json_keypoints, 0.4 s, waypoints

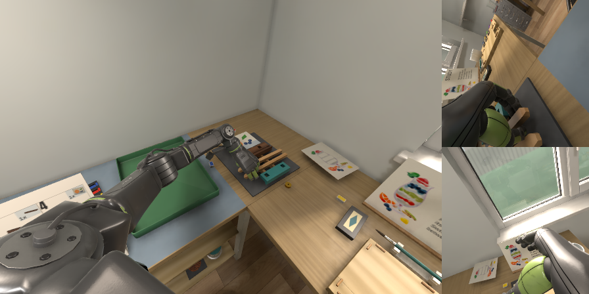R 391 -301 462, 67 51 -54, 57 -82 -5, 96, tips 15 -12 123, 21 106 124, 4 106 125, -13 107 122, -28 104 102. L 584 163 42, 36 -20 -91, 48 88 0, 22, tips 15 -28 125, 24 -65 125, 7 -65 125, -10 -40 66, -21 -39 59. Base. Head 29 41. Camera 96 39 628, 66 36 -66, 48 -88 0
{"right": {"points": [310.4, -362.1, 526.8, 358.1, -253.9, 465.4, 424.4, -348.8, 459.1], "thumb": [14.9, -12.1, 123.1], "index": [21.1, 105.6, 124.2], "middle": [3.9, 106.3, 125.3], "ring": [-12.5, 106.7, 121.6], "little": [-28.2, 104.4, 102.2]}, "left": {"points": [540.6, 187.3, 150.9, 593.9, 181.0, 41.6, 573.8, 144.6, 41.8], "thumb": [15.0, -28.4, 124.5], "index": [23.9, -65.0, 125.1], "middle": [6.5, -64.9, 125.5], "ring": [-10.2, -39.7, 66.0], "little": [-21.2, -39.1, 59.5]}, "base": [0.0, 0.0, 0.000], "head": [0.500, 0.719]}

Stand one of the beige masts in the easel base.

{"right": {"points": [310.4, -362.1, 526.8, 358.2, -254.0, 465.3, 424.4, -349.0, 459.1]}, "left": {"points": [540.4, 187.2, 150.6, 590.7, 175.5, 41.3, 576.6, 150.0, 41.4], "thumb": [15.0, -34.3, 124.5], "index": [23.9, -58.0, 125.2], "middle": [6.6, -59.8, 125.2], "ring": [-10.4, -39.8, 66.3], "little": [-20.8, -39.1, 59.5]}, "base": [-0.1, 0.0, 0.000]}
